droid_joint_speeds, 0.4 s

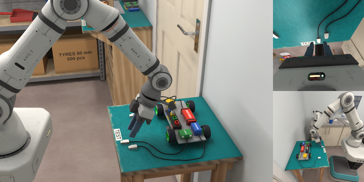R joints -11 35 106 0 63 1, 480 82 53, -41 -7 -91, 16 -99 0, 33. Torso joints 430. Camera 527 -893 784, -3 86 -50, 100 3 -1

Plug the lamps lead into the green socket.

[0.01, 0.03, 0.08, 0.00, -0.11, 0.00, 0.78, 0.000]
